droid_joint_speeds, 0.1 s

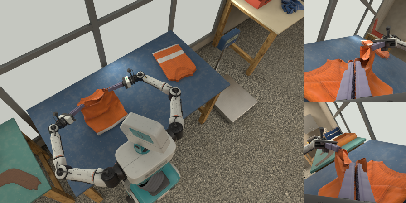R joints 75 42 -79 65 -21 52 -51, 639 -93 170, 26 95 -19, 76 -33 -56, 5. L joints 65 46 -61 68 -35 56 -44, 633 141 171, 31 -93 -19, -75 -36 56, 4. Torso joints 276. Base. Camera -295 249 1684, 38 -31 -87, -60 -80 3

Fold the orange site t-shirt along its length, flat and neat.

[0.02, -0.14, -0.13, -0.19, -0.03, -0.13, 0.35, 1.00, 0.08, -0.14, -0.16, -0.26, -0.07, -0.02, 0.36, 1.00, 0.000, 0.000, 0.000, 0.00]
